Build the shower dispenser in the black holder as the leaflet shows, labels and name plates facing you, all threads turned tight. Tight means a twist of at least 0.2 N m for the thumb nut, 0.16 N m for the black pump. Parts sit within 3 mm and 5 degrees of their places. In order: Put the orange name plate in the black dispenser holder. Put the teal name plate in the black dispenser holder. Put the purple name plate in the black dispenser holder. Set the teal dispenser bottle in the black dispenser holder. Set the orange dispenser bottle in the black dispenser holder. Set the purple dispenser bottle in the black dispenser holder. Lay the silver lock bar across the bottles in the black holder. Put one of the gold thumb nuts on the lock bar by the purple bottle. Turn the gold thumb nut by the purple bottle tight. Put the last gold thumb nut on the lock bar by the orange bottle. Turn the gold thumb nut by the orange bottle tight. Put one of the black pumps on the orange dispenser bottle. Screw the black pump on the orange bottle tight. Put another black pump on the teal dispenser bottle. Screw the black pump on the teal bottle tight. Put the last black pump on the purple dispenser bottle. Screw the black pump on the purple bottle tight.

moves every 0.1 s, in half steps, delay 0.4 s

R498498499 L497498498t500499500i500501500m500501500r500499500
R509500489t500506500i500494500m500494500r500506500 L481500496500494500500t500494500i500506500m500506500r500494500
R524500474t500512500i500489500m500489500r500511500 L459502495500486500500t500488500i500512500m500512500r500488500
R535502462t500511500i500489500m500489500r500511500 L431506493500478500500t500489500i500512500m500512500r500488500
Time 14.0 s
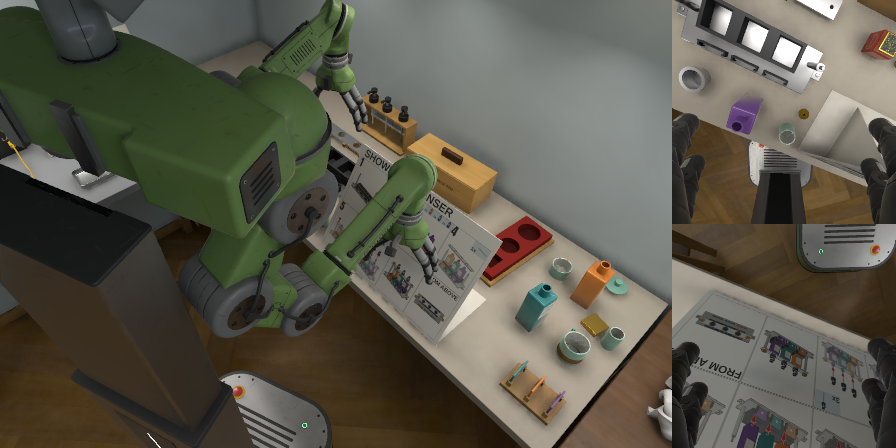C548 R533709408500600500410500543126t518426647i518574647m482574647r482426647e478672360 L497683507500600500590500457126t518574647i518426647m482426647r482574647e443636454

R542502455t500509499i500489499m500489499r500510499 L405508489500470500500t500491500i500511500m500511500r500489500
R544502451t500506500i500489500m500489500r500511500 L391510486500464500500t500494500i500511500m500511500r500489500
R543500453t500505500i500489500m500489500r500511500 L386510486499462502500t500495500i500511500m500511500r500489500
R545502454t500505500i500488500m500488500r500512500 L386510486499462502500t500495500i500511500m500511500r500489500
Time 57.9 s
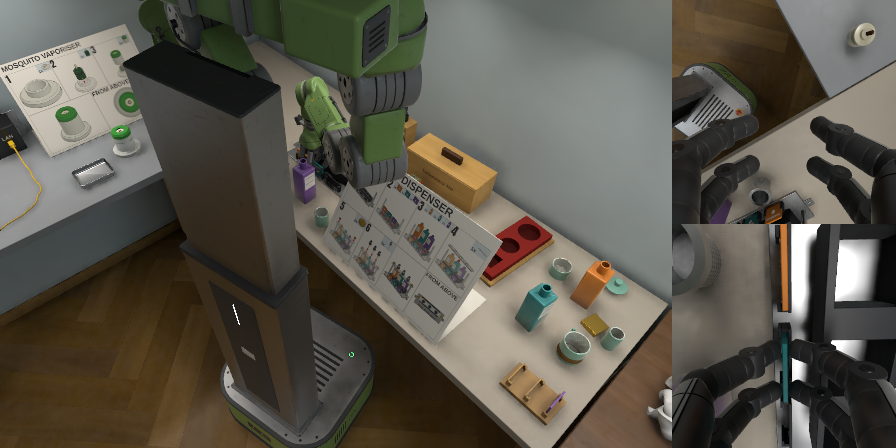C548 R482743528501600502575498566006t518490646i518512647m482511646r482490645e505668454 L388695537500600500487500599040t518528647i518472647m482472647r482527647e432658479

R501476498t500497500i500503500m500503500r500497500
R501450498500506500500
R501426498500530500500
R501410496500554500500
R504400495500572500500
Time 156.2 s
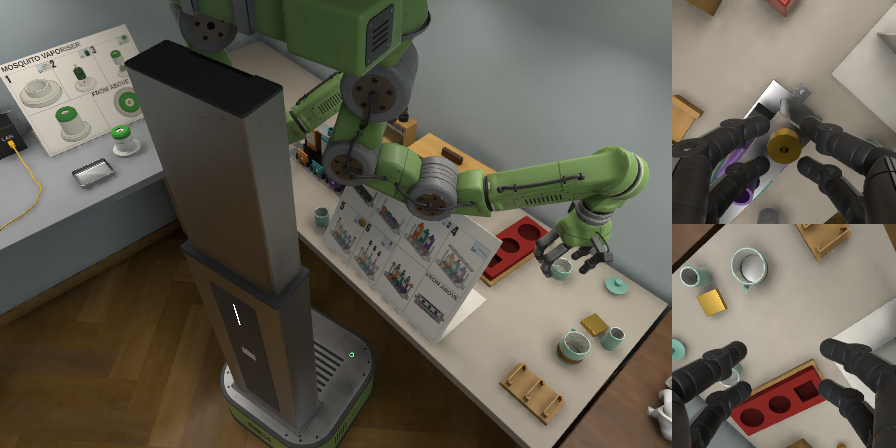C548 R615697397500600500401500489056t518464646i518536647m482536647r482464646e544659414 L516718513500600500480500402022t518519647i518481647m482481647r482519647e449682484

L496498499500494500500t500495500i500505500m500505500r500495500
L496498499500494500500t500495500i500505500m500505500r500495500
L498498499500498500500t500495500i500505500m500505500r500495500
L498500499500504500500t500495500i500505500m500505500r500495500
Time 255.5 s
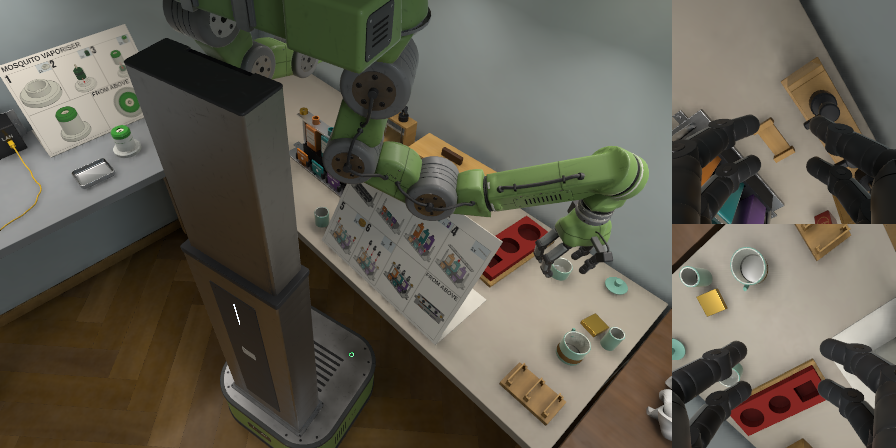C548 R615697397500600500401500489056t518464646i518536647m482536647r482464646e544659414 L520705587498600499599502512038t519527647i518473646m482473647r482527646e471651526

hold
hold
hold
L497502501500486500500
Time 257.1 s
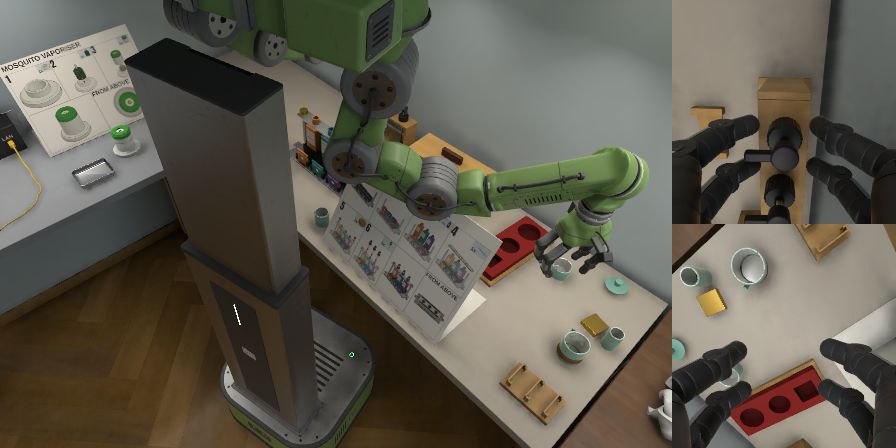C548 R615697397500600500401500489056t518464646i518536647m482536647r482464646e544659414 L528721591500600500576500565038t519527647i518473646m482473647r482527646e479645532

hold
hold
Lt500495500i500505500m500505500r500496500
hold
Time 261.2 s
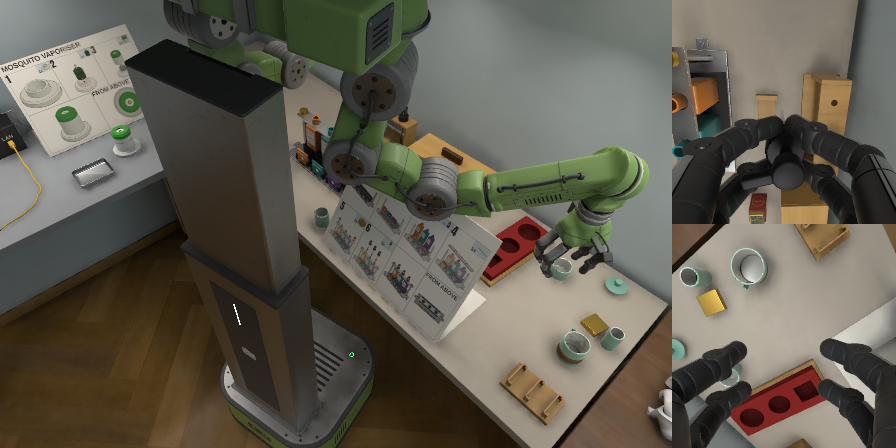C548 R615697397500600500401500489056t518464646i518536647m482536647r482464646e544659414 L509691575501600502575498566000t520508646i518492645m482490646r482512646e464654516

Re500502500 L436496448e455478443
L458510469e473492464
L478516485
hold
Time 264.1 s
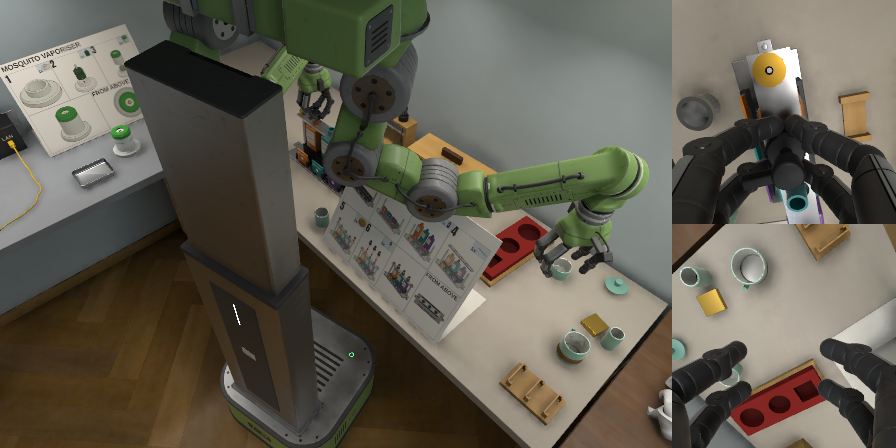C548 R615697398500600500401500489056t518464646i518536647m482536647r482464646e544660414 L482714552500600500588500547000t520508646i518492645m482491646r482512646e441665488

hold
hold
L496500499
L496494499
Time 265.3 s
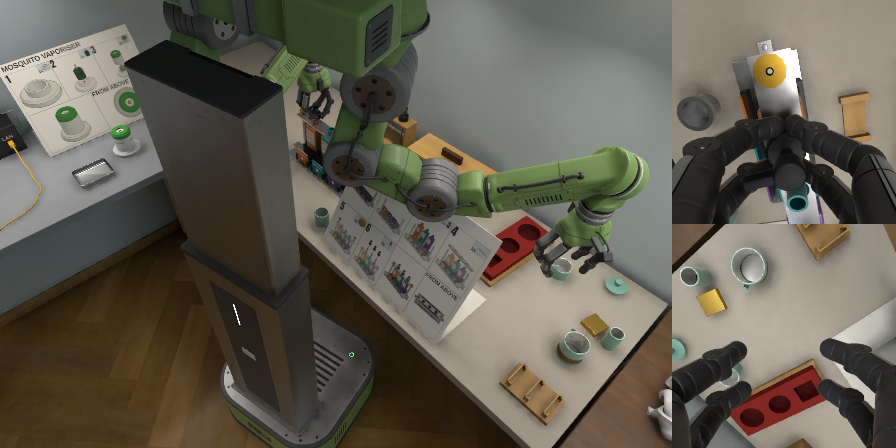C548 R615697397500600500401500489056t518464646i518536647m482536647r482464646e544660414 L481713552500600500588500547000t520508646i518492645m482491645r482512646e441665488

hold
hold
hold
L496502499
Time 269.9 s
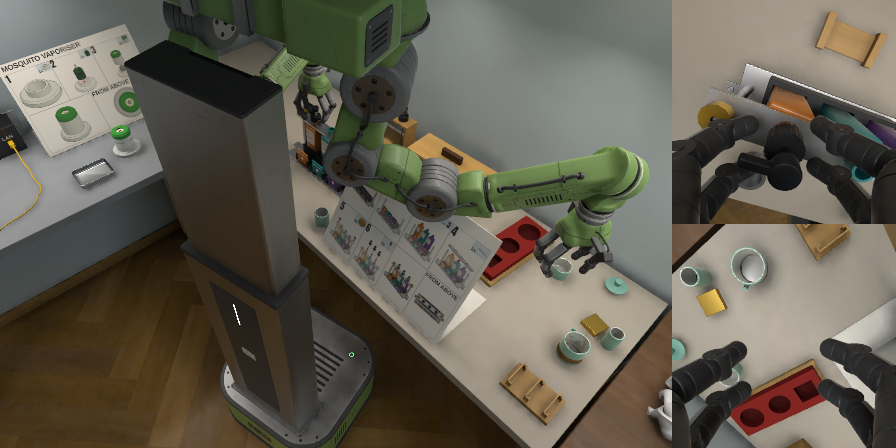C548 R615697398500600500401500489056t518464646i518536647m482536647r482464646e544660414 L482716552500600500591500458039t519527646i518473646m482473646r482527647e441662488

L498500499500394500500
L496500499500394500500
L498498499500394500500
L498500499500394500500
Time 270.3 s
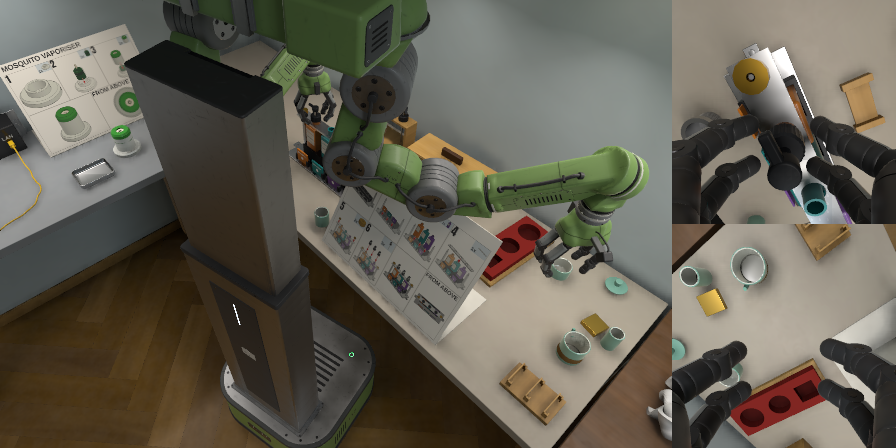C548 R615697398500600500401500489056t518464646i518536647m482536647r482464646e544660414 L482716552500600500594500535039t519527646i518473646m482473646r482527647e441666488

L498500499500394500500
L496500499498394499500
L498498499498394499500
L498498499500394500500
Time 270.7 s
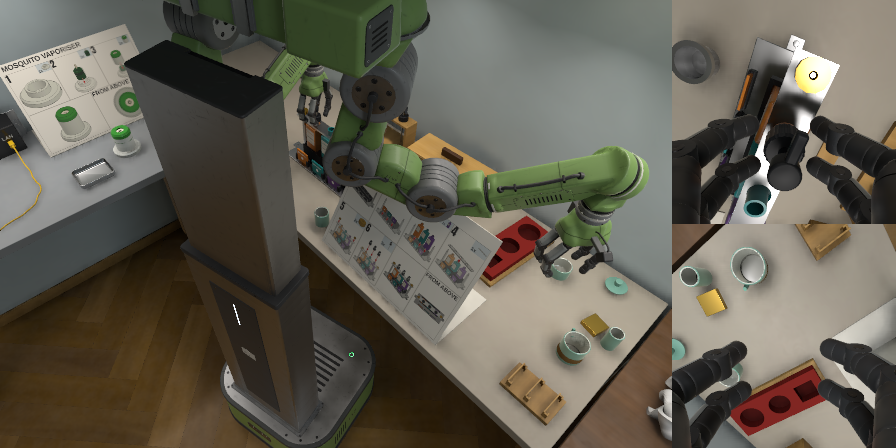C548 R615697398500600500401500489056t518464646i518536647m482536647r482464646e544660414 L482716552500600500541500591039t519527646i518473646m482473646r482527647e441669488

L498500499500394500500
L496500499500394500500
L496500499500394500500
L498500499498394499500
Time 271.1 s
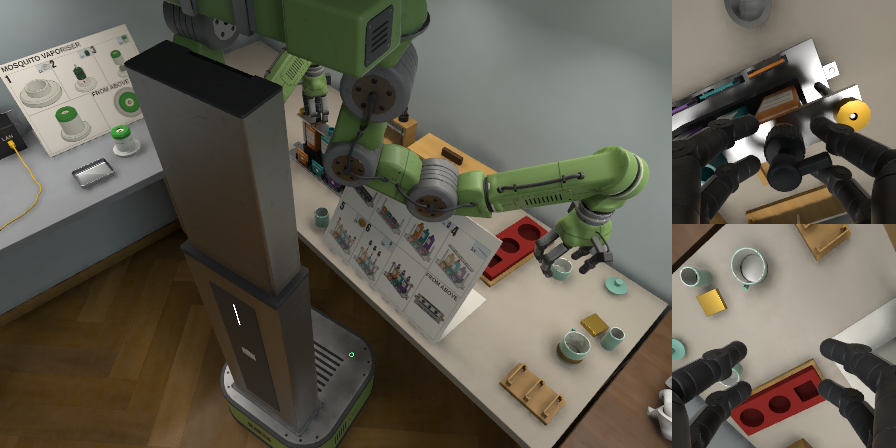C548 R615697398500600500401500489056t518464646i518536647m482536647r482464646e544660414 L482716552500600500464500593039t519527646i518473646m482473646r482527647e442673489

L498498499498394499500
L498498499500394500500e501502503
L498500499500394500500
L498500499500394500500e502502501
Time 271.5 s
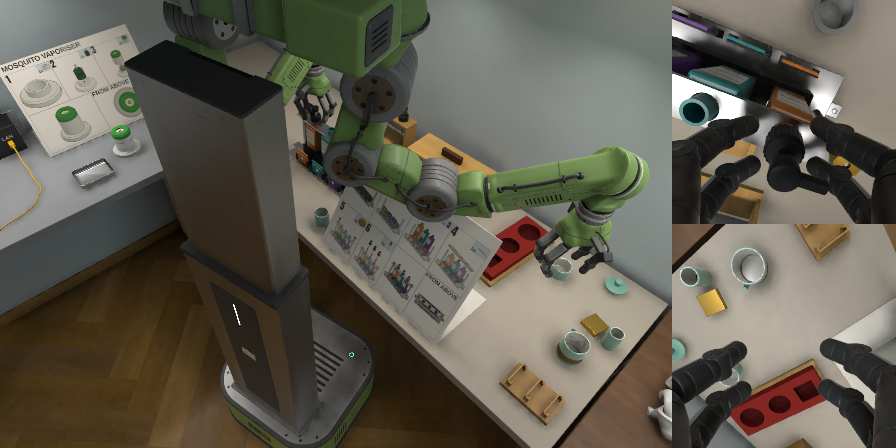C548 R615697397500600500401500489056t518464646i518536647m482536647r482464646e544660414 L482716552500600500408500540039t519527646i518473646m482473646r482527647e442676490

L498500499500394500500e502500501
L496498499500402500500e502496501
L496500499500438500500
hold
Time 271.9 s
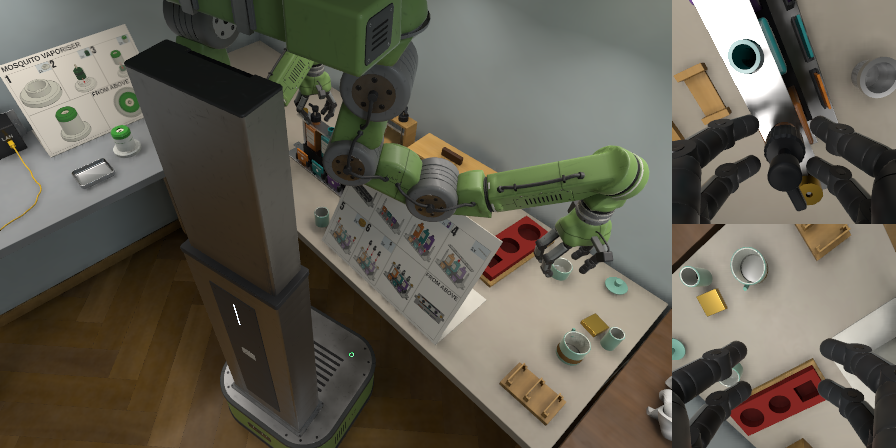C548 R615697398500600500401500489056t518464646i518536647m482536647r482464646e544660414 L482716552500600500407500463039t519527646i518473646m482473646r482527647e442677490

hold
hold
Lt500495500i500505500m500505500r500495500
hold
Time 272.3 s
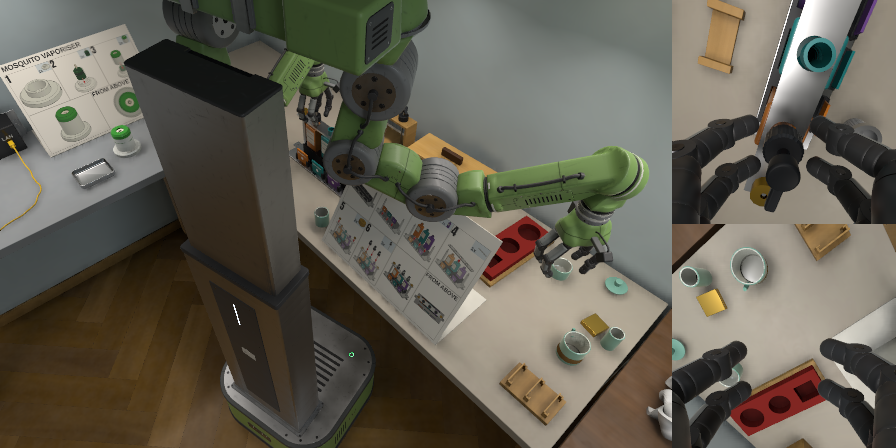C548 R615697397500600500401500489056t518464646i518536647m482536647r482464646e544660414 L482716552500600500449500414039t519527646i518473646m482473646r482527647e442677490

Lr500495500
Lt500496500i500505500m500505500r500495500
Lt500496500i500504500m500505500r500495500
Lt500496500i500504500r500495500
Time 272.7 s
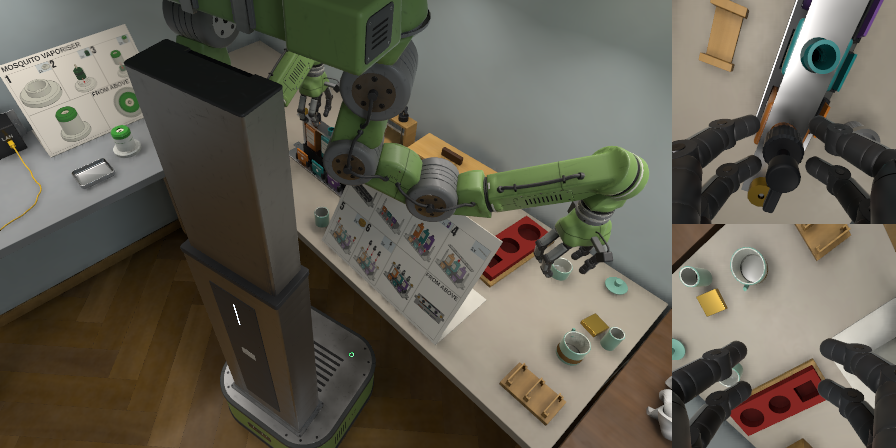C548 R615697397500600500401500489056t518464646i518536647m482536647r482464646e544660414 L482716552500600500450500413034t519525646i518475646m482475646r482525647e442677490

Lt500496500i500505500m500505500r500495500
Lt500496500m500505500r500495500
Lt500496500i500504500m500505500r500495500
Lt500496500i500505500m500505500r500495500
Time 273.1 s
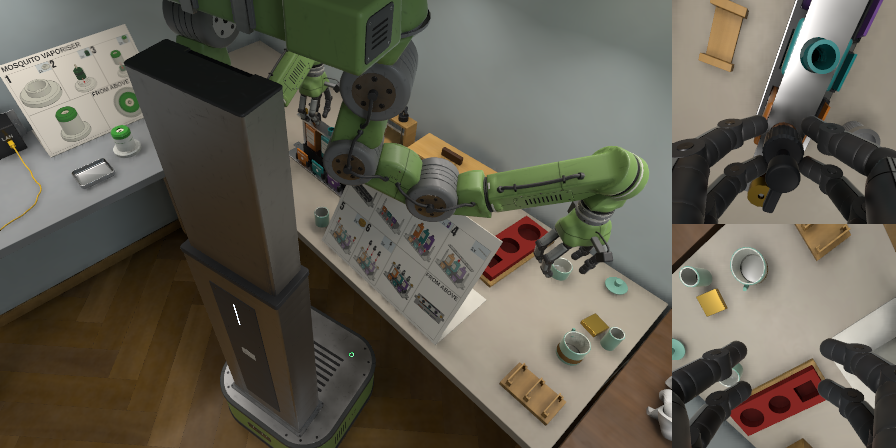C548 R615697397500600500401500489056t518464646i518536647m482536647r482464646e544660414 L482716552500600500450500413024t519520646i518480646m482481646r482519647e442677490

Lt500496500m500500499r500499500
L498498499t500496500i500505500m500499500
Lt500496500i500505500
Lt500495500i500506500
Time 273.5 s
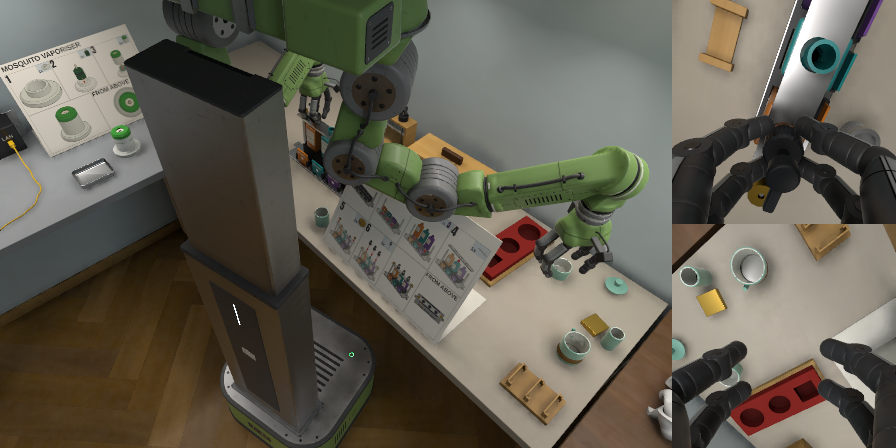C548 R615697398500600500401500489056t518464646i518536647m482536647r482464646e544660414 L482716552500600500450500413014t519515646i518484646m482485647r482515647e442677490

Lt500501500i500506500
Li500507499
Lt499497499i500505498m500503499r500496499
Lt499492497i500507496m500508497r500491496
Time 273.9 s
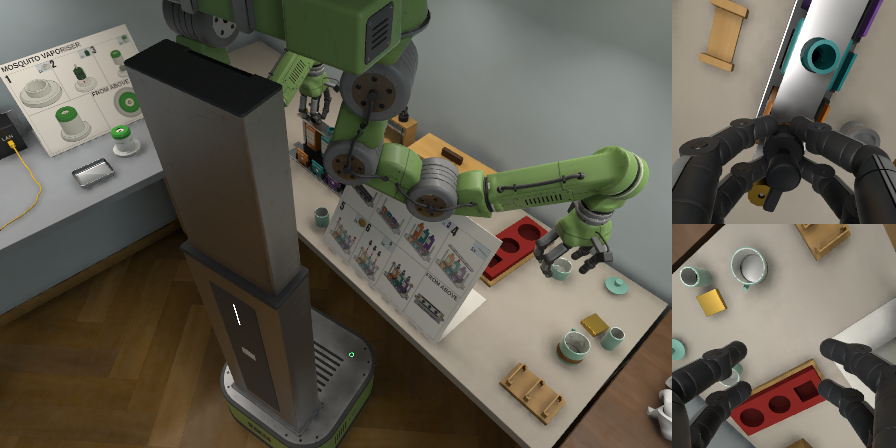C548 R615697398500600500401500489056t518464646i518536647m482536647r482464646e544660414 L482716552500600500450500413007t519511647i518488647m482485647r482514647e443677490

Lt500490496i500509495m500510496r500488495
Lt500492497
L498498499500510500500t500494498i500510496r500491497
L498498499500532500500
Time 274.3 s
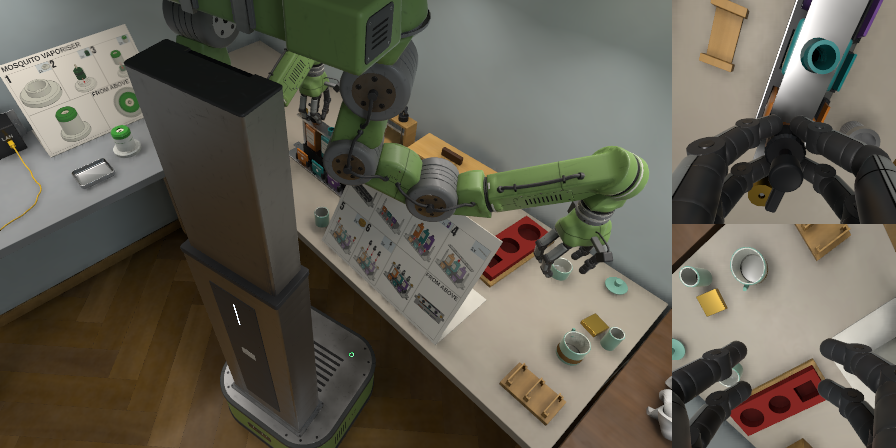C548 R615697397500600500401500489056t518464646i518536647m482536647r482464646e544660414 L482716552500600500450500413004t519511647i518491648m482486646r482515647e443677491

L496498499501560498500
L496498500501586498500
L498498499500602500500
L498498499500606500500t499493497i500512495m500509497r500489496
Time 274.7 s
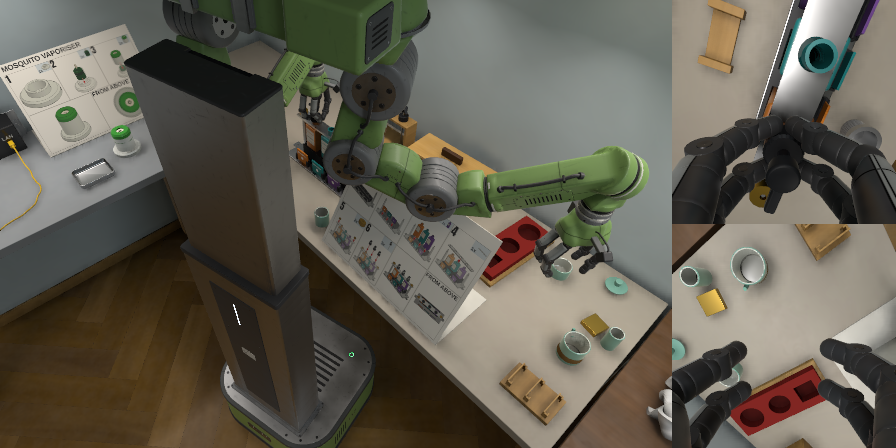C548 R615697398500600500401500489056t518464646i518536647m482536647r482464646e544660414 L482716552500600500445500416001t519508646i518491647m482487646r482513646e443677490

L498498499500608500500i500513494m500511496r500488495
L498498499500608500500t499492497i500514494r500487495
L498498499500606500500
L498498499501606498500
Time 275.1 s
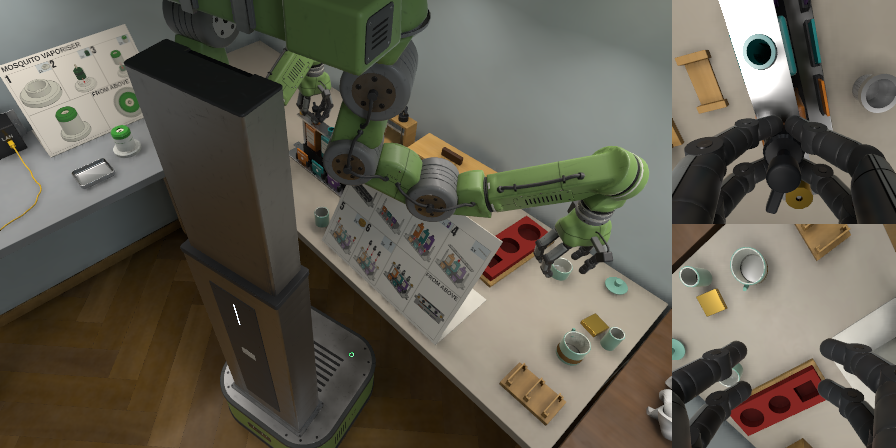C548 R615697397500600500401500489056t518464646i518536647m482536647r482464646e544660414 L482716552500600500406500466001t519508646i518491647m482488646r482513646e442675490

L498500499501606498500t500492496
L498498499501608498500
L498498499500608500500
L498500499500606500500
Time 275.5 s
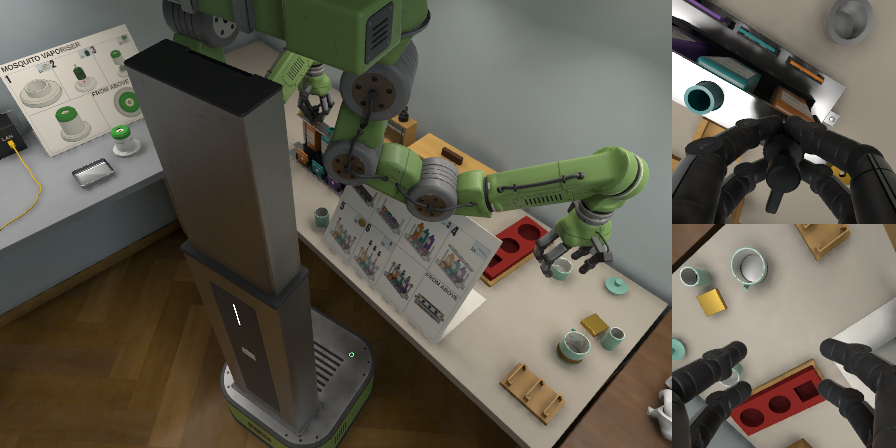C548 R615697398500600500401500489056t518464646i518536647m482536647r482464646e544660414 L482716552500600499410500544000t519507646i518491647m482488646r482512646e442673489

L498500499501606498500i500514494m500512496r500487495
L496498499501606498500
L496498499502608501500
L498498499503608499500
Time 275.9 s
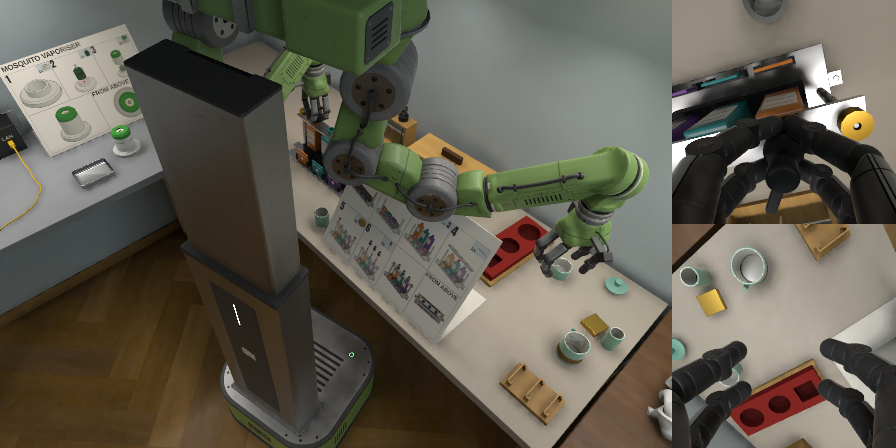C548 R615697398500600500401500489056t518464646i518536647m482536647r482464646e544660414 L482716552500600499468501595000t519507646i518491647m482488646r482512646e441670489

L498500499501606498500
L498500499500606500500
L498498499500606500500
L498498499500606500500
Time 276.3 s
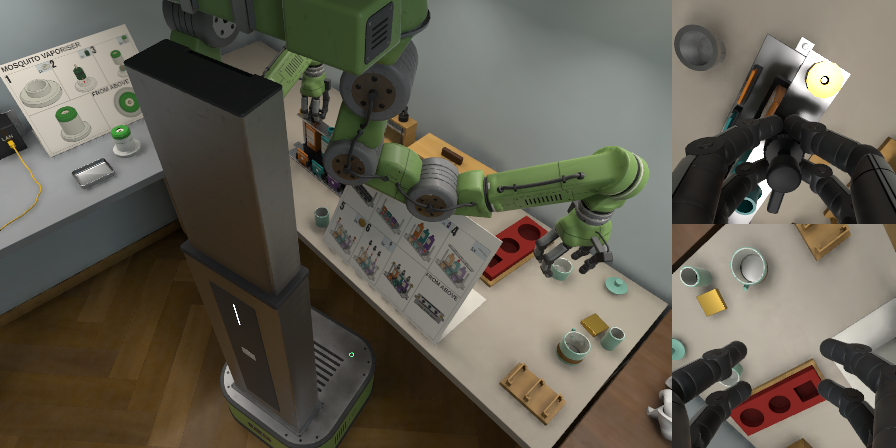C548 R615697398500600500401500489056t518464646i518536647m482536647r482464646e544660414 L482716552500600500545500589000t519507646i518491647m482489646r482512646e441667488

L496500499501606498500
L496500499501608498500
L498498499500608500500
L498498499500606500500
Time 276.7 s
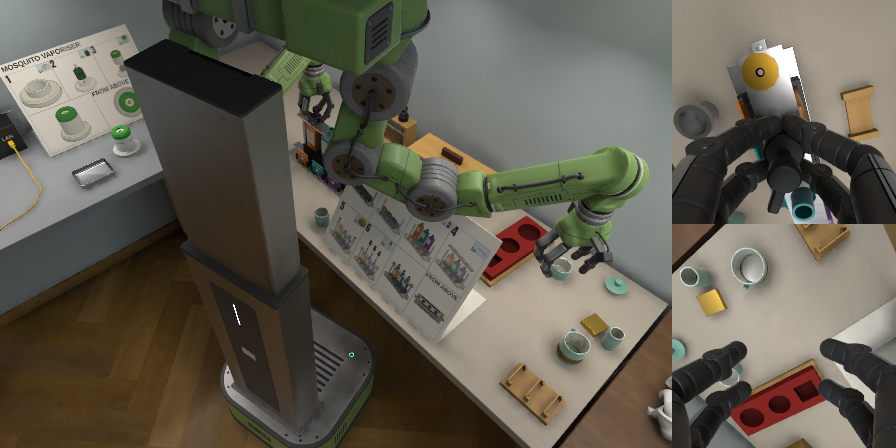C548 R615697398500600500401500489056t518464646i518536647m482536647r482464646e544660414 L482716552500600500595500531000t520507646i518492647m482489646r482512646e441664488

L498500499500606500500
L496500499501606498500
L497498497501584498500
L496498499500542500500
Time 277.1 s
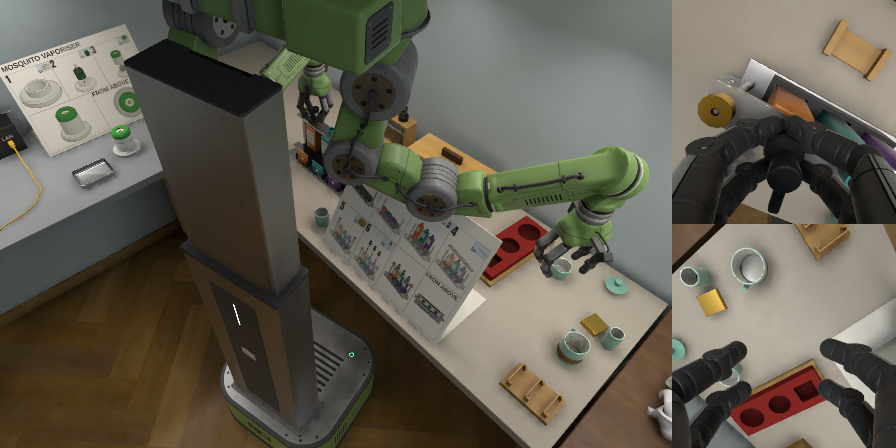C548 R615697397500600500401500489056t518464646i518536647m482536647r482464646e544660414 L482716552500600500588500453000t520507646i518492647m482489646r482512646e441660488

Lt499494498i500512495m500509496r500489496
Lt499495498i500510496m500507497r500491496
hold
Lt499497499i500505498m500504498r500495498
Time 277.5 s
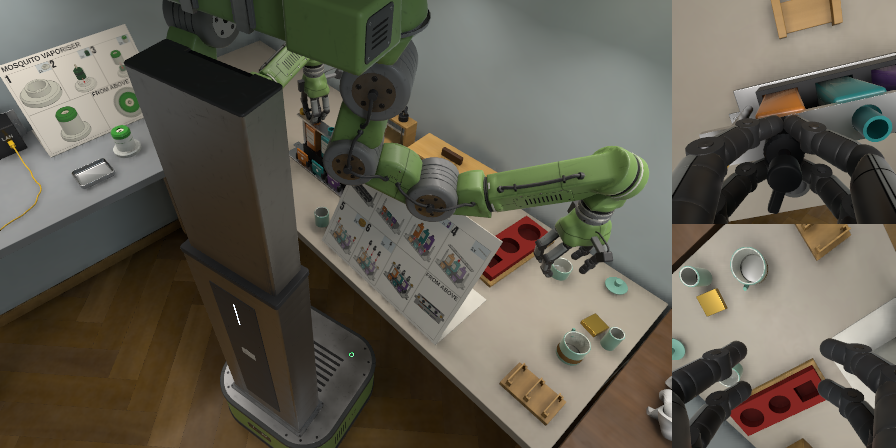C548 R615697398500600500401500489056t518464646i518536647m482536647r482464646e544660414 L482717552500600500541500409000t520507646i518492647m482489646r482512646e440658487

Lt500499500i500501500m500501500r500499500
Lt500501500i500499500m500499500r500501500
Lt500501500i500499500m500499500r500501500
L498500499t500502499i500498499m500498499r500502499
Lt500503499i500498499m500498499r500503499
Lt499511500i500490499m500491500r500509500
Lt499519500i500482499m500483500r500517500
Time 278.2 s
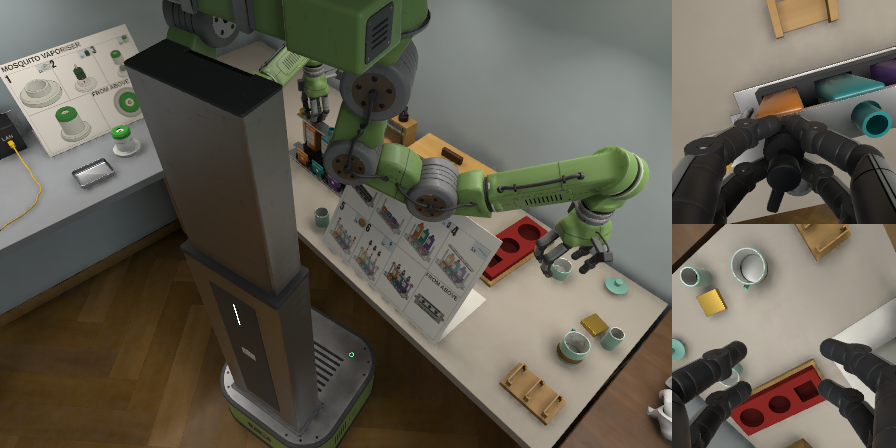C548 R615697397500600500401500489056t518464646i518536647m482536647r482464646e544660414 L482716552500600500540500408004t520509647i518489647m482487647r482513647e440657487

Lt499515500i500480499m500480500r500513500
Lt500508500i500489500m500490500r500506500
Li500498500m500500501
Li500502501
Lm500504500
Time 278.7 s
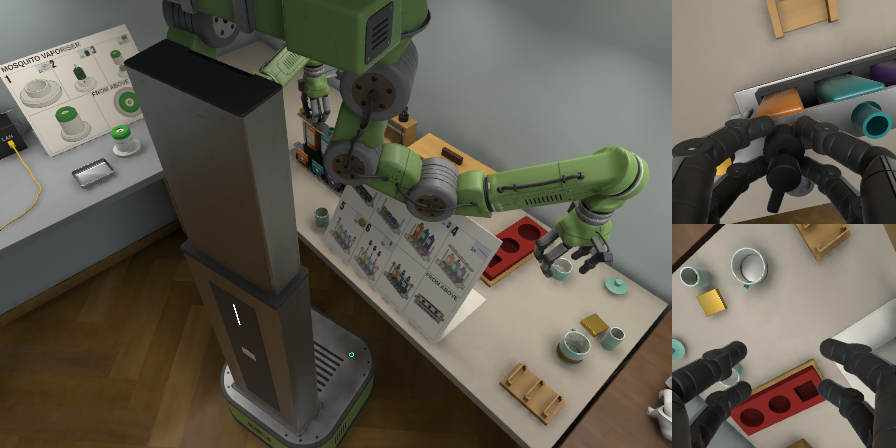C548 R615697398500600500401500489056t518464646i518536647m482536647r482464646e544660414 L482716552500600500540500408022t519519646i518481646m482479646r482521646e441657487

hold
L496498499500502500500i500501500
L496498499500504500500
L498500499500492500500
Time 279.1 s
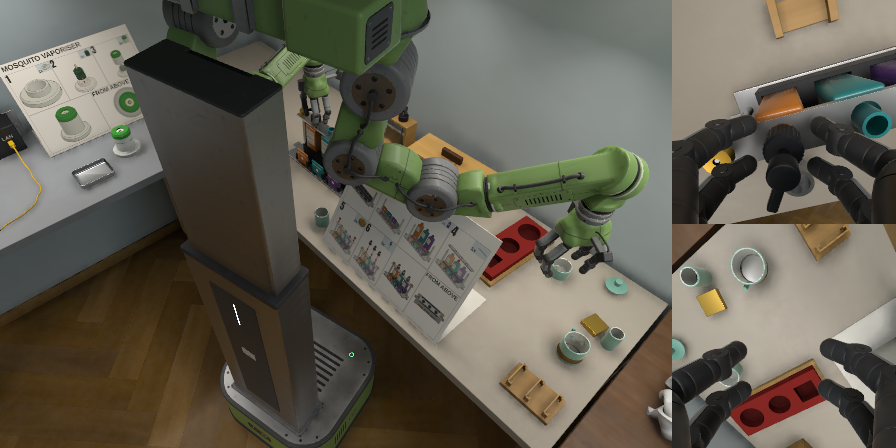C548 R615697398500600500401500489056t518464646i518536647m482536647r482464646e544660414 L482716552500600500540500408040t519527646i518471646m482471647r482528646e440657487

L498500499501468498500
L498500499501440498500
L496500499500412500500
L498498499500396500500
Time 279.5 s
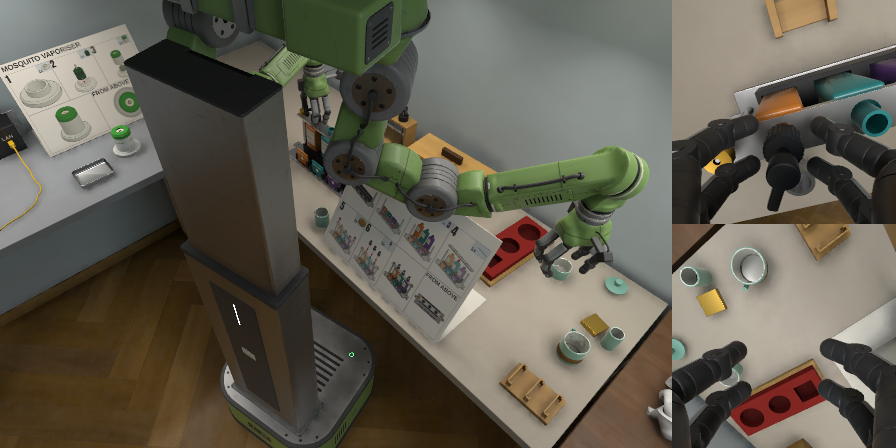C548 R615697398500600500401500489056t518464646i518536647m482536647r482464646e544660414 L482716552500600500539500408039t519527646i518472647m482473646r482527646e440657487

L498498499500390500500
L498500499500390500500
L498500499500390500500
L496498499500390500500
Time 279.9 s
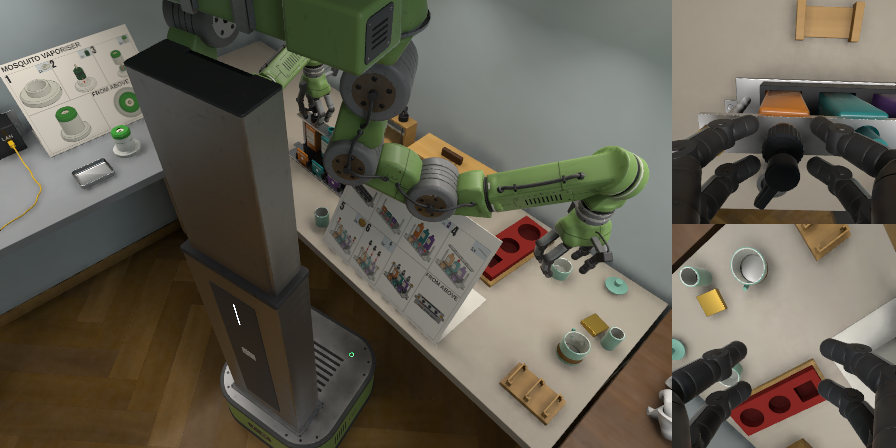C548 R615697398500600500401500489056t518464646i518536647m482536647r482464646e544660414 L482717552500600500573500432039t519527646i518473647m482473646r482527646e440659487

L496498500500390500500
L498500499500390500500
L498500499500390500500
L498498499500390500500
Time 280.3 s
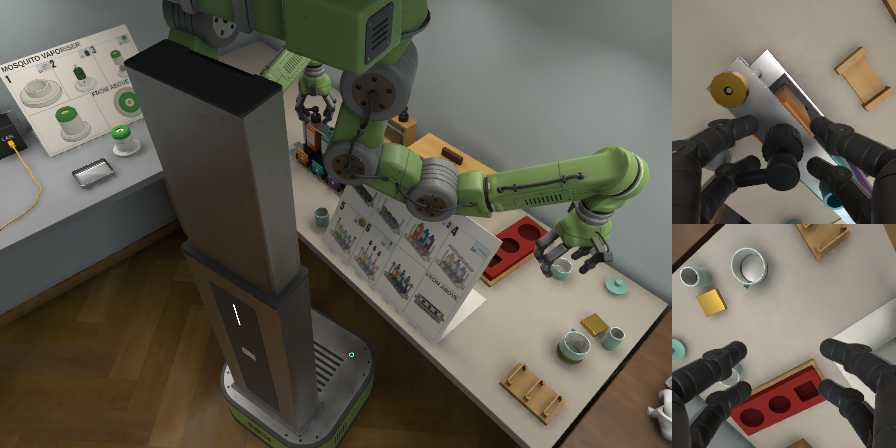C548 R615697398500600500401500489056t518464646i518536647m482536647r482464646e544660414 L482717552500600500600500507039t519527646i518473647m482473646r482527646e441663488

L498498499498390499500
L496500499500390500500
L496500500500390500500
L496500499500390500500
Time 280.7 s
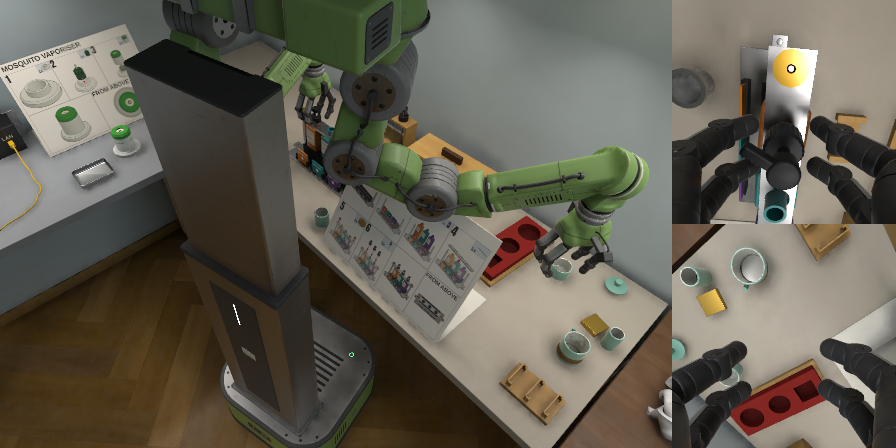C548 R615697398500600500401500489056t518464646i518536647m482536647r482464646e544660414 L482717552500600500563500577039t519527646i518473647m482473646r482527646e441667488

L498498499500390500500
L498500499500390500500e501508503
L498500499498390499500
L496500499498390499500
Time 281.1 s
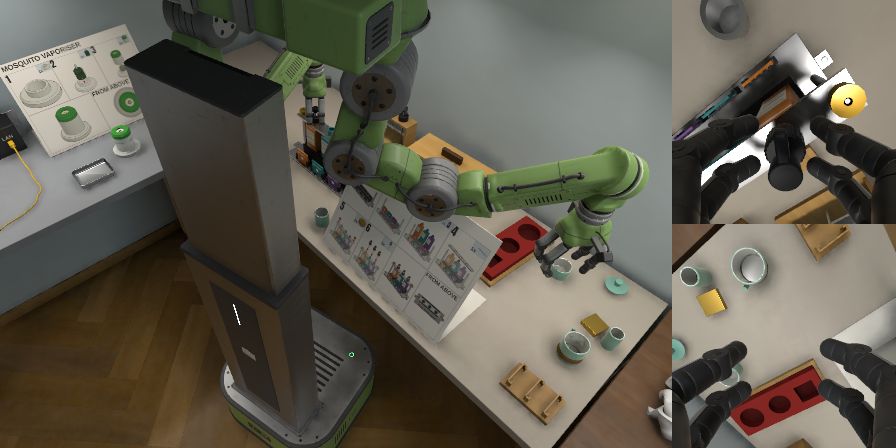C548 R615697398500600500401500489056t518464646i518536647m482536647r482464646e544660414 L482717552500600500487500599039t519527646i518473647m482473646r482527646e441670489

L498498499500388500500
L498498499500388500500
L498498499500390500500
L496500500500390500500
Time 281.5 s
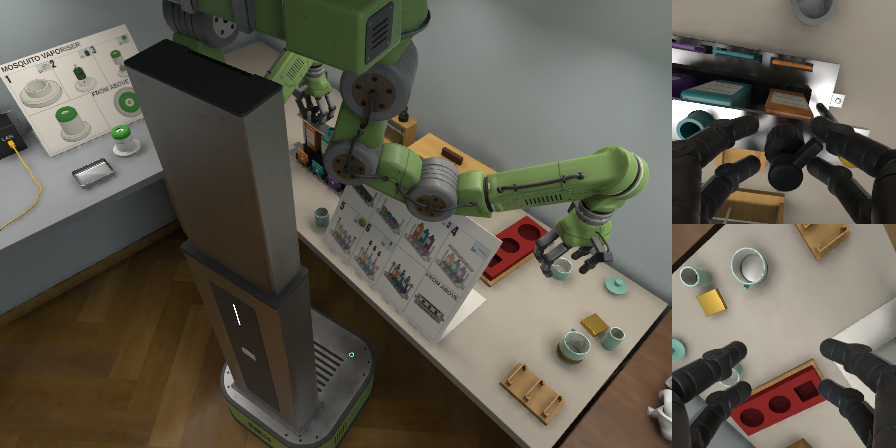C548 R615697398500600500401500489056t518464646i518536647m482536647r482464646e544660414 L482717552500600500418500558039t519527646i518473647m482473646r482527646e442673489

L496500499500390500500
L498500499500390500500
L498498499500390500500e503506503
L498498499500390500500
